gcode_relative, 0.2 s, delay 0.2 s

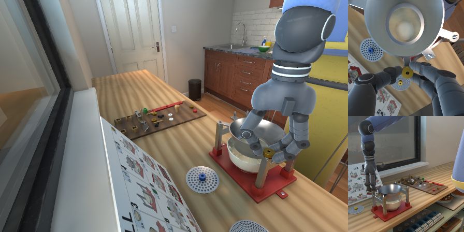R 684 112 170, 0 0 -100, -65 76 -1, 15, tips 0 -19 176, 15 16 177, -15 20 178. Base. Camera 1030 261 455, -44 -75 -49, -84 54 -6

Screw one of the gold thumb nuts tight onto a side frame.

G91 G1 X0.0 Y-0.4 Z-0.2 A0.1 B-0.2 C-5.7 S0.5
M100 (thumb) 0.0 1.0 -0.1
M100 (middle) 0.0 -1.5 -0.8
